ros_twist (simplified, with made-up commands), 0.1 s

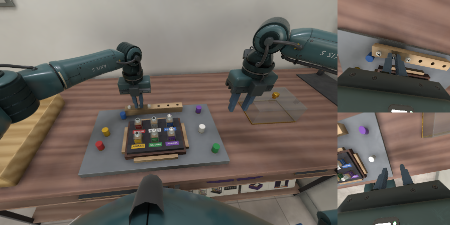R 425 -261 158, 0 0 -100, 0 -100 0, 34. L 567 67 70, 0 0 -100, 0 -100 0, 11. Base. Camera 110 -8 476, 70 -7 -71, -10 -99 0

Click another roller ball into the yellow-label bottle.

right_twist: {linear: {x: 0.000, y: 0.000, z: 0.000}, angular: {x: 0.00, y: 0.00, z: 0.00}}
right_gripper: {position: 0.034}
left_twist: {linear: {x: -0.073, y: -0.004, z: 0.149}, angular: {x: 0.00, y: 0.00, z: 0.00}}
left_gripper: {position: 0.000}
cmd_vel: {linear: {x: 0.000, y: 0.000}, angular: {z: 0.00}}
